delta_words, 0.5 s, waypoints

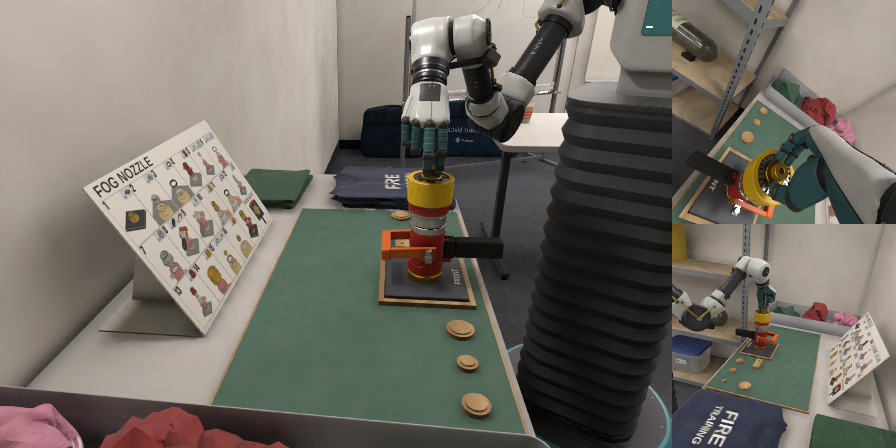R 163 241 762, -1 100 0, -18 0 -98, 30, tips 15 24 124, 24 69 125, 6 69 125, -10 41 65, -22 39 59. Base. Camera 490, -1 42 91, 100 2 0

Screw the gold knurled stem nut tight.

R near 1 ccw 50 tipright 1 close 13t500508500i500494500m500494500r500500500l500500501 B499500500
